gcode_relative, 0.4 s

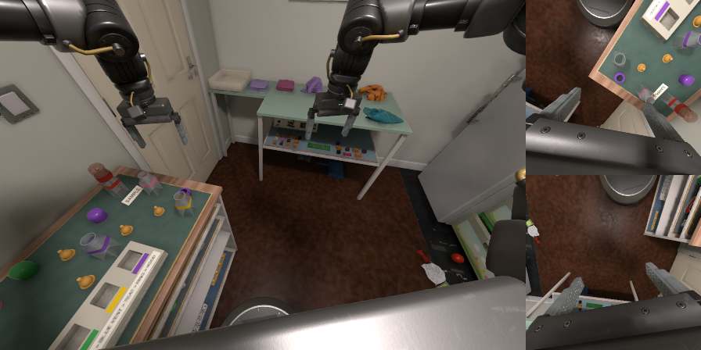R 556 -274 316, 0 0 -100, 0 100 0, 110. L 586 222 316, 0 0 -100, 0 100 0, 110. Base. Camera 127 -12 637, 66 -9 -74, -14 -99 0

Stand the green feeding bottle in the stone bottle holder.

T1 G91 G1 X0.7 Y0.6 Z0.0
T2 G91 G1 X-0.3 Y0.7 Z0.1
M100 (base) 5.5 0.5 12.5
